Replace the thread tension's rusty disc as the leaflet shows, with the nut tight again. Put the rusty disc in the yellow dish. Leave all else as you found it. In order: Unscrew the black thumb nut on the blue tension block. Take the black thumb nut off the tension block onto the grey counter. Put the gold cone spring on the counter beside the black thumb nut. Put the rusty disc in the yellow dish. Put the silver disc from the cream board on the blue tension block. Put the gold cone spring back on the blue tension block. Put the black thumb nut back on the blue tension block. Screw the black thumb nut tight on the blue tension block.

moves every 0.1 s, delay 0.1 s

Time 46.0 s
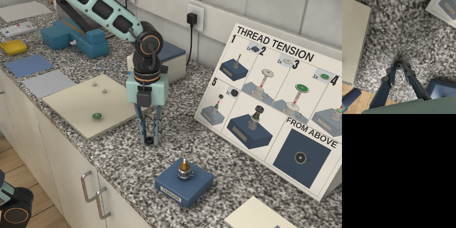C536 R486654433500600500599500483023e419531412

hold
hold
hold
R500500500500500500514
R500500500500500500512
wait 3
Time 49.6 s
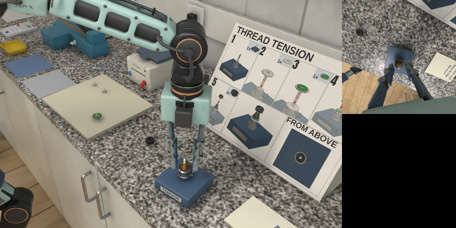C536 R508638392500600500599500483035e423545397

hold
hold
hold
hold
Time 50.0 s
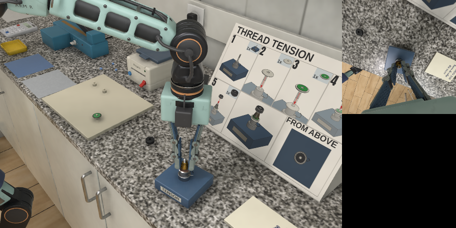C536 R507638392500600500599500483016e423545397

hold
R500500500
R500494500
R500486500
R500477500
R499474501
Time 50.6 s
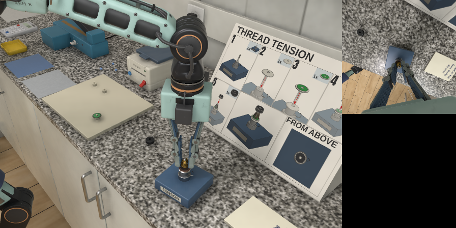C536 R508636392500600500599500483016e422544397

R495480507
R489488515
R481499526
R475505534
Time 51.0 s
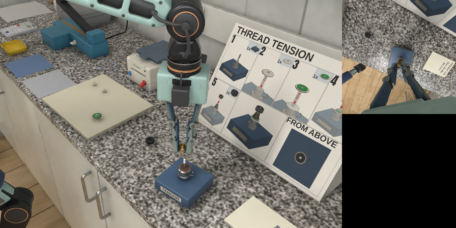C536 R505627395501600500599499483016e419537398

R472510539
R472513539
R476519532
R481527525
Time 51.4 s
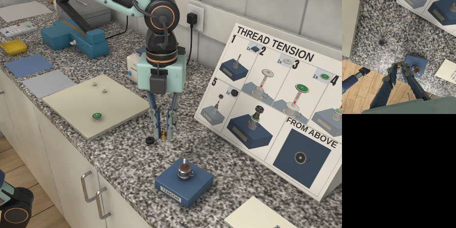C536 R494631411501600499599499483016e414525403

R488537515
R494541508e512517498
R498537503
R499527500
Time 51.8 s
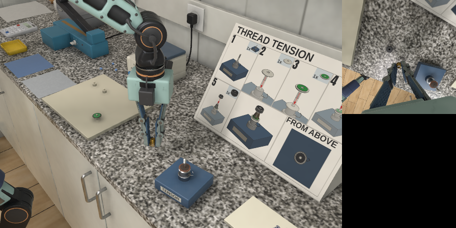C536 R488646419500600500599500483016e416528405

R499514500
R500504500500500500500
hold
hold
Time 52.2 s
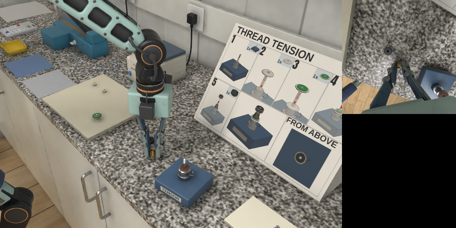C536 R488653419500600500599500483016e418532405

hold
R500501500
R500503500
R500505500
R500505500
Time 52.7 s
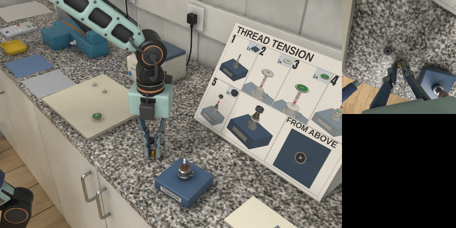C536 R488654419500600500599500483016e418532405

R500505500
R500500500
hold
hold
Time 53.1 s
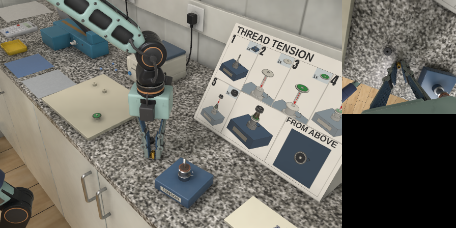C536 R488654419500600500599500483016e419533405

hold
hold
hold
R500500500500500500519
hold
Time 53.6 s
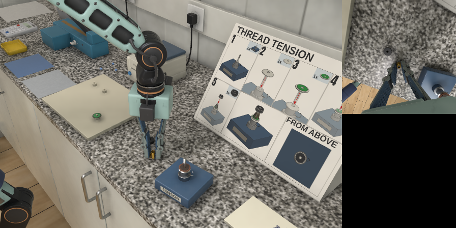C536 R488654419500600500599500483016e419533405

hold
hold
hold
hold
R500493500
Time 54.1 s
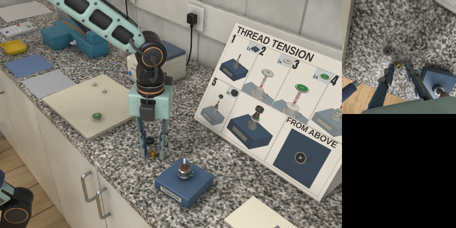C536 R488654419500600500599500483035e419533405

R500482500
R501469499
R503458496
R508457490
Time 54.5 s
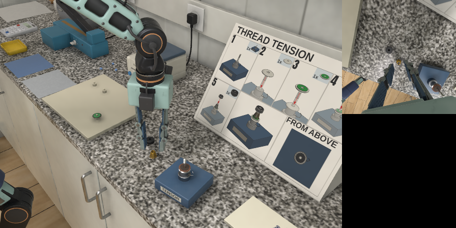C536 R488645418500600500599500483035e416529405

R513464483
R520474473
R526482464
R529489461
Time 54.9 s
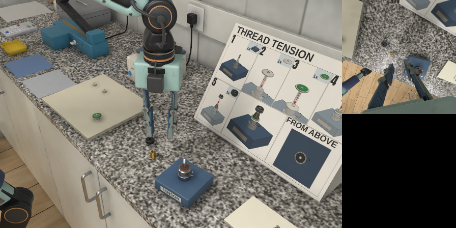C536 R495630409500600500599500483035e413526402

R529493460
R524498467
R516505478
R509508489
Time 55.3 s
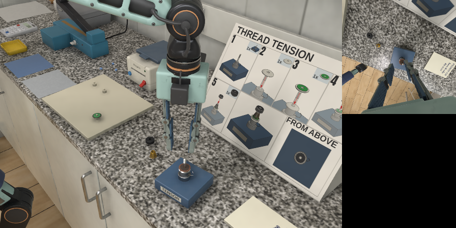C536 R506628394499600501599501483035e420538398

hold
R501501499
hold
hold
